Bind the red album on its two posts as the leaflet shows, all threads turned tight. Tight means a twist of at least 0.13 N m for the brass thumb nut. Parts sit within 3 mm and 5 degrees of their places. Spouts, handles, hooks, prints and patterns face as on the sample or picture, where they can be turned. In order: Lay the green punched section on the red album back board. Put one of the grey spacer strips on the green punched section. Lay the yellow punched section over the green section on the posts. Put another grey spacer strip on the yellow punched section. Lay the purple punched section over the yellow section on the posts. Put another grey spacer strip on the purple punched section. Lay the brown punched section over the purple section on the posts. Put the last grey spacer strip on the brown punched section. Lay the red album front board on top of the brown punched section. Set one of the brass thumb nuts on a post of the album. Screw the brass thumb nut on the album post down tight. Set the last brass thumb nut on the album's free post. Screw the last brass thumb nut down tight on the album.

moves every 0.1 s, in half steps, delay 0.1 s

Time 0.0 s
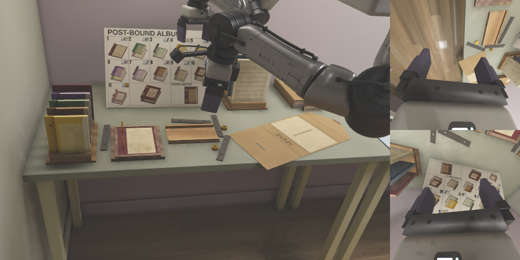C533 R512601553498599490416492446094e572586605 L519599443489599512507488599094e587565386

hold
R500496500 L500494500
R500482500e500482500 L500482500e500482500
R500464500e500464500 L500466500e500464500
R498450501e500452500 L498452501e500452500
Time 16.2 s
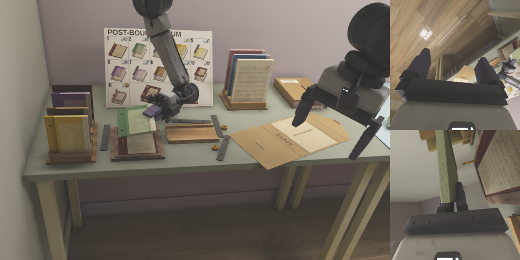C533 R477648493434513426513599506008e477568542 L562578373483599499426488566094e649544392

R500508500497500499500
hold
R500500500
hold
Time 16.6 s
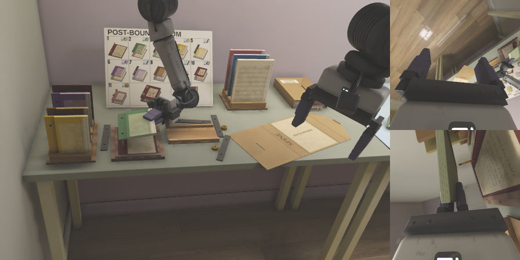C533 R477651494434511426514599502008e480570541 L562578373483599499426488566094e649544392

hold
hold
R500506500499500503500
R500512500
R503514501
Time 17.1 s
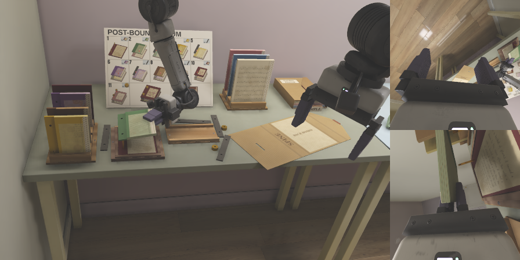C533 R478652493434510426513599502008e482571540 L562578373483599499426488566094e649544392

R501512502
R500510500
R500510500
R500510500
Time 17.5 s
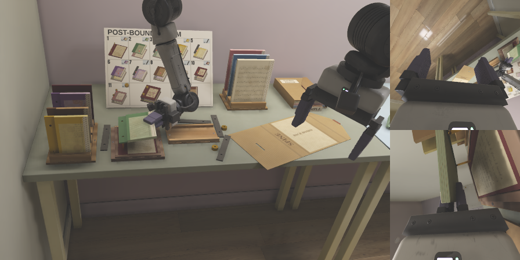C533 R478654493434510426513599502008e485572539 L562578373483599499426488566094e649544392

R498510501
R500506500
hold
hold
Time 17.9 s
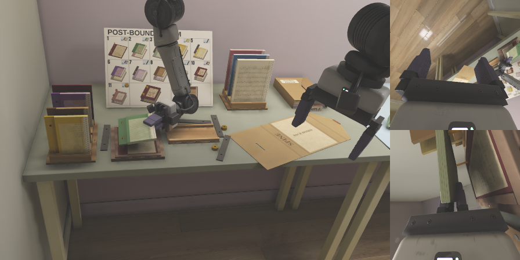C533 R478656494434510426513599502008e486573538 L562578373483599499426488566094e649544392

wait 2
R500504500501500497500
R500508500500500493500
R497510499501500490500
R497512499502500489500
R497512499503500491500
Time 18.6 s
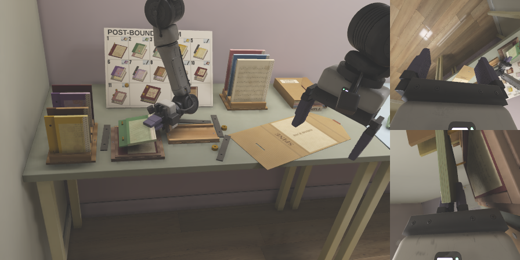C533 R478657494434513426517599502008e486573538 L562578373483599499426488566094e649544392

R500510500502500492536
R500506500
hold
hold
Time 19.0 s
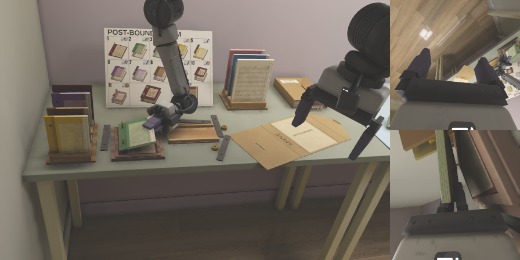C533 R477659494435518426522597504015e486573538 L562578373483599499426488566094e649544392

hold
hold
hold
hold
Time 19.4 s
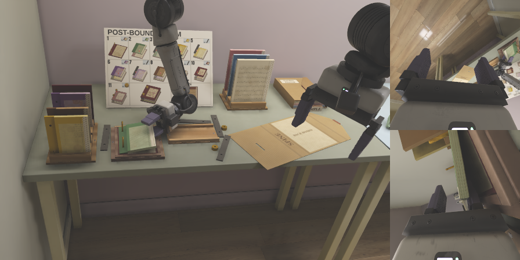C533 R477659494435518426522597504045e486573538 L562578373483599499426488566094e649544392

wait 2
R513500501
R527500504
R536500508
R536500508
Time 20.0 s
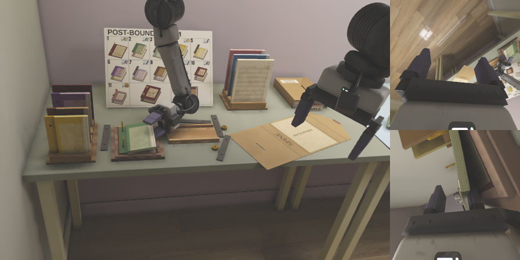C533 R481659494435518426522597504044e487573538 L562578373483599499426488566094e649544392

R536498508e509504499
R537492505e506502501
R534474504e489492512
R535458506503498501490
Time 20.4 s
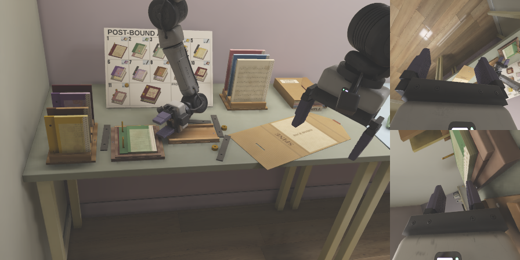C533 R488658495435518426522597504044e488573539 L562578373483599499426488566094e649544392

R538464504510490508500
R540480500516482518500
R540494495520478523500
R537502495523478524500
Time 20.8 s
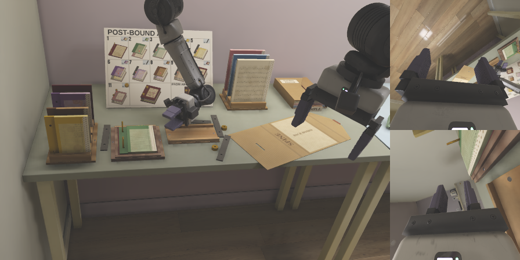C533 R496652496440519423514598513034e485572542 L562578373483599499426488566094e649544392

R534506494523478524500
R534506494524478522500
R534506497524476522500
R534506497523476524500
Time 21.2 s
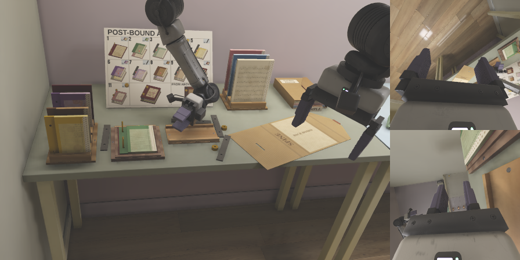C533 R503653495449524418495595530034e485572541 L562578373483599499426488566094e649544392

R534506497523478524500
R536508496523478521500
R534508497523478521500
R534506497523476524500
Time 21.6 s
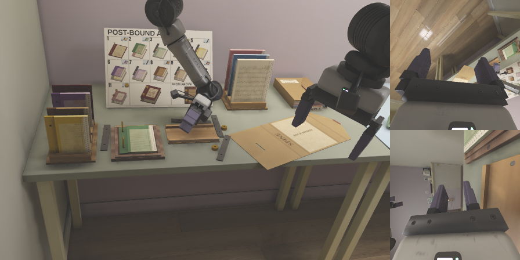C533 R510654494458530414474587543034e485572540 L562578373483599499426488566094e649544392

R534506497523476524500e497500488
R534508497524478522500e496502486
R534508497524478522500
R537508498523478521500
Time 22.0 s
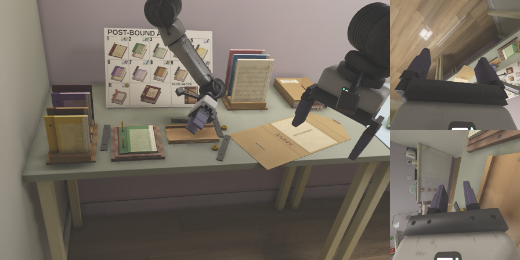C533 R516655494466537414455575549034e485572539 L562578373483599499426488566094e649544392

R533506500521478522500
R534506497523478524500
R534508497523478524500
R534508497523476521500
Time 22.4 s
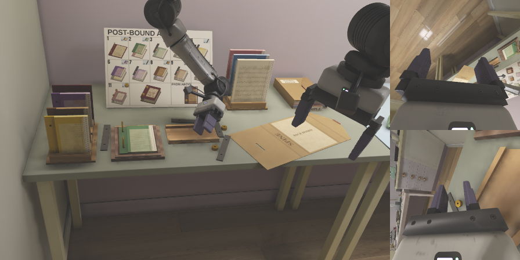C533 R524657493473547416434555552034e485573537 L562578373483599499426488566094e649544392

R533508500524476522500
R533508500524478522500
R535508499523478524500
R535508499523478524500
